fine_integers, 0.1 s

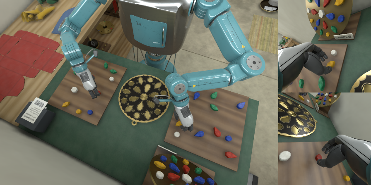R 539 -136 52, 0 0 -100, 76 65 0, 33, tips 15 22 124, 21 71 125, 4 71 125. L 538 308 50, 0 -1 -100, -60 -80 1, 32, tips 15 -24 124, 21 -70 125, 4 -70 125. Base. Camera 720 236 732, -34 -22 -92, -39 92 -7
53875,-13630,5245,-13119,-28503,6,3326,1525,2249,12446,2105,7100,12546,417,7051,12536,53758,30799,5029,29766,-9861,-23,3161,1534,-2366,12428,2102,-7006,12545,428,-7049,12514,0,0,0

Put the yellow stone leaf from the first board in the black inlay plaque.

53868,-13635,5237,-13125,-28499,9,3300,1522,2253,12450,2102,7023,12564,417,7044,12539,54091,30744,3575,29776,-10022,-36,3178,1544,-2352,12428,2099,-7014,12542,429,-7110,12514,1,-5,0
